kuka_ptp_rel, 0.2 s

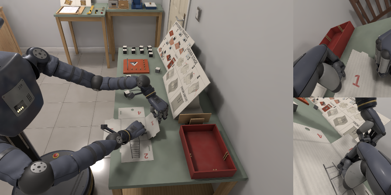R joints 82 17 -110 77 -138 4 -131, 610 107 832, 20 41 -89, 49 75 45, 0, tips 21 44 81, 17 48 125, 6 43 74, -10 40 66, -22 39 60. L joints 50 20 -25 71 53 -65 -19, 711 152 889, 17 -18 -97, -79 56 -24, 0, tips 21 -44 81, 17 -49 125, 6 -44 74, -10 -40 66, -22 -39 60. Torso joints 633. Base. Camera 720 -507 1627, -9 75 -66, 99 15 3

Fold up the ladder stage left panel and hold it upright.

R: SET_index({index_x 0.0, index_y -1.4, index_z -0.5})
L: PTP_REL {A1 -1.70, A2 1.53, A3 1.38, A4 3.41, A5 5.54, A6 -1.14, A7 -5.55}
L: SET_index({index_x -0.1, index_y 1.4, index_z -0.8})
